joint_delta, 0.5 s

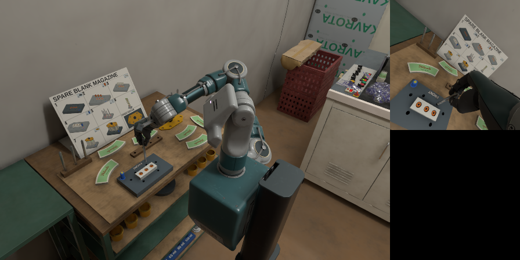R joints 122 41 -110 125 73 -74 88, 484 -59 167, 0 0 -100, 100 -2 0, 0, tips 15 39 124, 24 56 126, 6 51 125, -10 42 58, -22 41 52. Torso joints 634. Base. Camera -206 537 936, 47 -64 -61, -78 -62 5

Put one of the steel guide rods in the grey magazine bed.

R488509491497482509494500t500507498i499494497m499500500r500500500l501499501 B500500500
